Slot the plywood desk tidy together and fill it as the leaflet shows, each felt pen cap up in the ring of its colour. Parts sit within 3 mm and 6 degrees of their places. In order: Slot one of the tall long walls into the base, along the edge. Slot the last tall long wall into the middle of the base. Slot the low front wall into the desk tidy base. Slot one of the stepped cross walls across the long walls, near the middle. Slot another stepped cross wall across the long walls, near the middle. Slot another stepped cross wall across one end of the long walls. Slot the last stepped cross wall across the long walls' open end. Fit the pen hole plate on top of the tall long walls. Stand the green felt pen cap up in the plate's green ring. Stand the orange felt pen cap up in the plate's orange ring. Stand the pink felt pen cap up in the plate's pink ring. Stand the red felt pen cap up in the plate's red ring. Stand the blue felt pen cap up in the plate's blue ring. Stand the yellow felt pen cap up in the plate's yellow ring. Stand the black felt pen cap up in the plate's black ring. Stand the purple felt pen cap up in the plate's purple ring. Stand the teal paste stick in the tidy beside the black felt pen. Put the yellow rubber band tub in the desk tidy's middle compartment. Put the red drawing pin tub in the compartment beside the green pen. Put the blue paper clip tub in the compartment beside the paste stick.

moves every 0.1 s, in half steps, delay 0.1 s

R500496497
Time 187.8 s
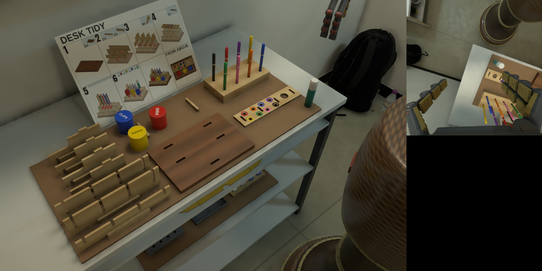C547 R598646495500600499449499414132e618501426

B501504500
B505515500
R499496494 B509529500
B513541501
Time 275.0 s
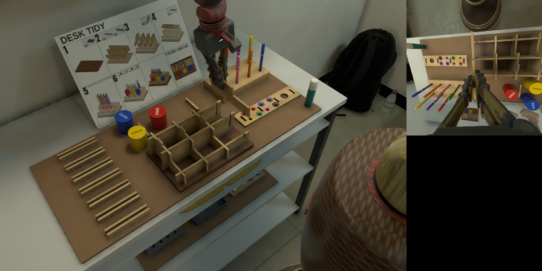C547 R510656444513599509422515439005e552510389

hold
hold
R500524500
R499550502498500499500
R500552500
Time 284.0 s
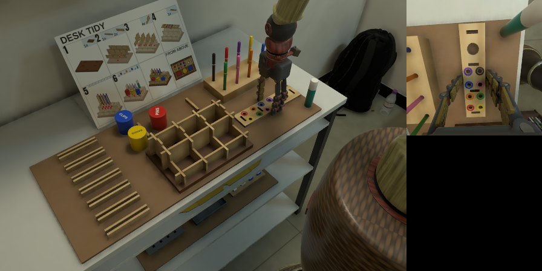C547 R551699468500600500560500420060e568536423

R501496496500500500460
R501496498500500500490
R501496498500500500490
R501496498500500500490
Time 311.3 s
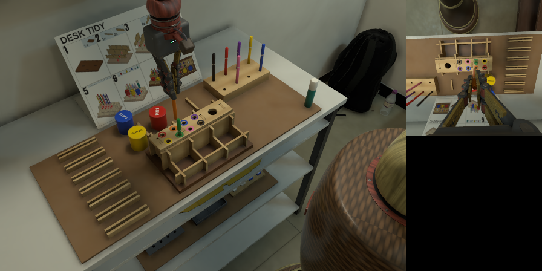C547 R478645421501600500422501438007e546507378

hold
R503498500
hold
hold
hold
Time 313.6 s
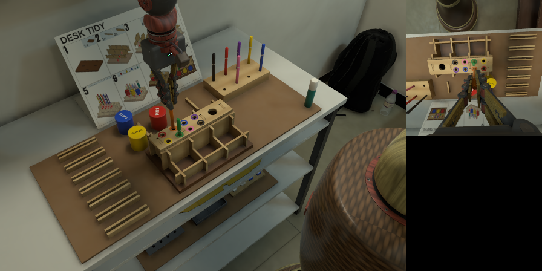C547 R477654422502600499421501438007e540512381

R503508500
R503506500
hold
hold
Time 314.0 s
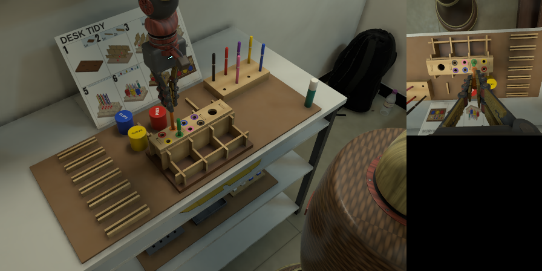C547 R477656422501600499421501438007e540513381

R503496500
R503500500
R503516500
R503536500
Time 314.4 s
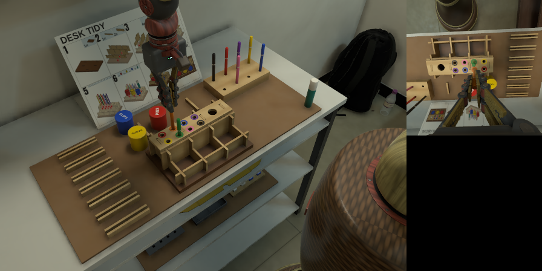C547 R477656421501600499421501438007e540513381

R503552500
R503560500
R503554500
R503540500
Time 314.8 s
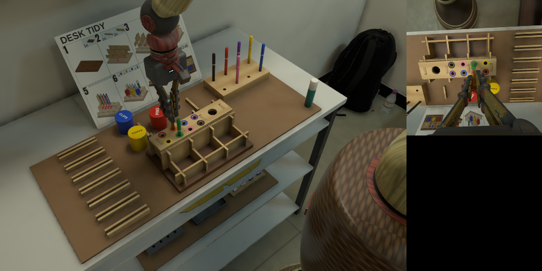C547 R477667421502600499421501438007e535519384

R503524500
R503514500
hold
R503500500
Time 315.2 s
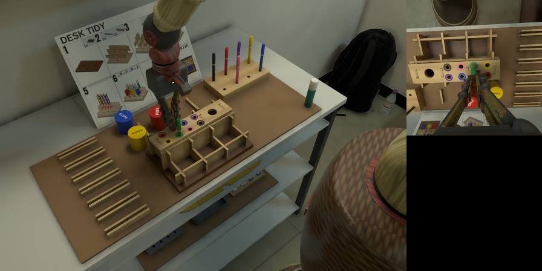C547 R477673421501600499421501438007e533523386

hold
hold
R503500500500500500512
hold
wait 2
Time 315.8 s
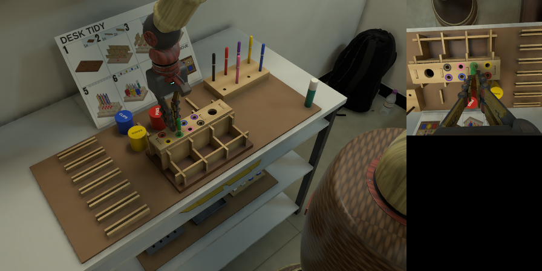C547 R477673421501600499421501438007e533523386

hold
hold
hold
hold
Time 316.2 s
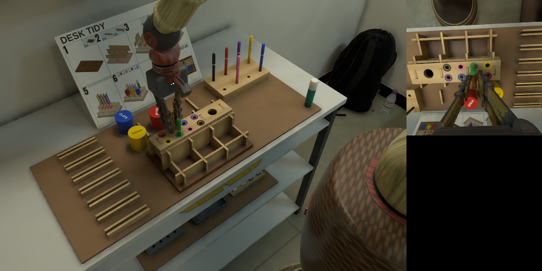C547 R477674421501600499421501438019e532523386

hold
hold
R503482500
R503464500
R502436501
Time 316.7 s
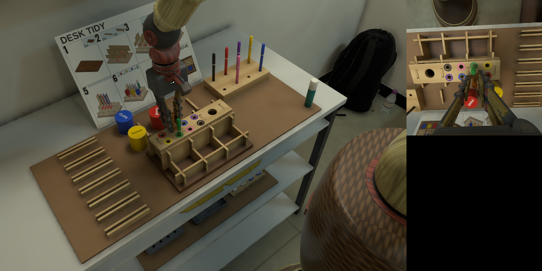C547 R477672421501600499421501438019e533523386

R503416503500500500509
R511418512
R519436524
R536466548
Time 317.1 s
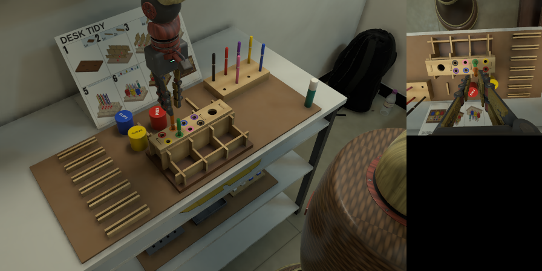C547 R478656423501600500421501438022e539514382

R550488572
R563502585500500500500
R566506587
R569506587
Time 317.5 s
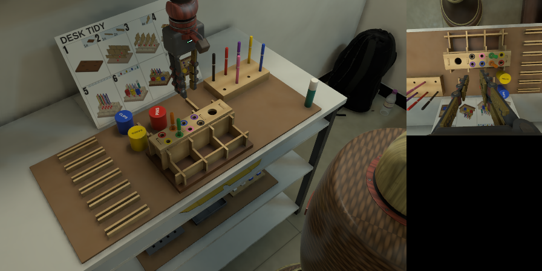C547 R489655438501600499421500438028e545513388

R566506587
R566508587
R564508586
R564506586
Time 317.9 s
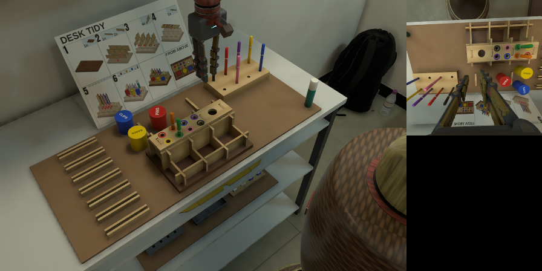C547 R503657457501600499421500438028e551515398

R564506586
R564508586503500500500
R564508583
R557508575
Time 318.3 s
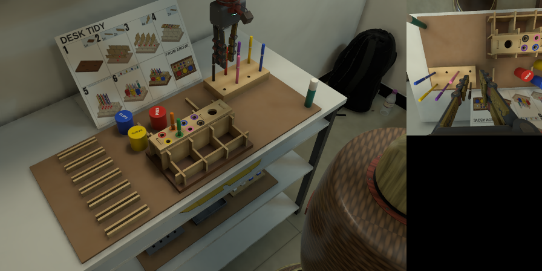C547 R516659477500600499421499438028e557520409

R548506562
R532504539
R519500521
R508496509
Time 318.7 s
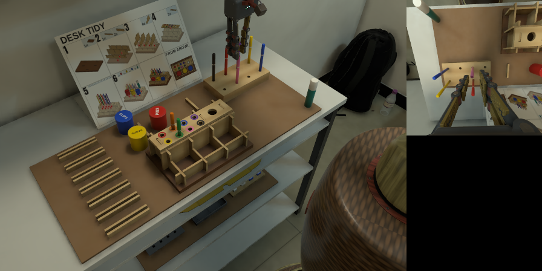C547 R525661489500600499421499438028e562524417

R502496501502500501500
hold
hold
R503496497
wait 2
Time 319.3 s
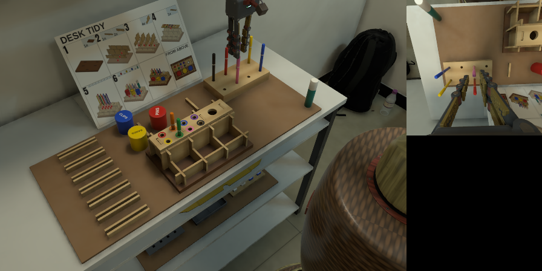C547 R526661490500600500421499438028e562525417

hold
hold
hold
R499496494
R498496493
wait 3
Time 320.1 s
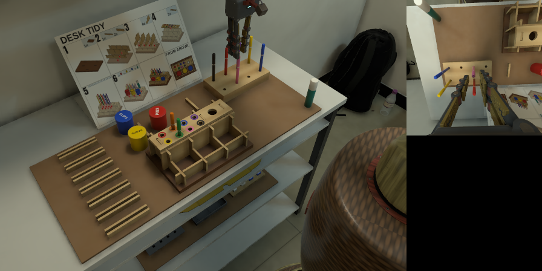C547 R525661489500600500421500438028e562524417

R501514498
R501534498
R503552497
R500556497
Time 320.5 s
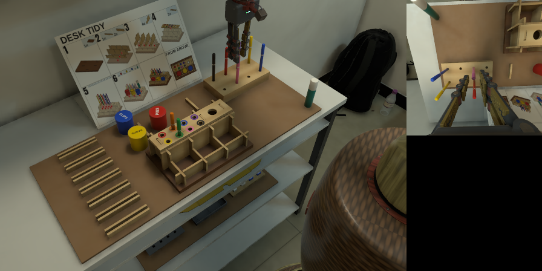C547 R525666489500600499421499438028e561527419

R501546496
R500526497
R501508498
hold
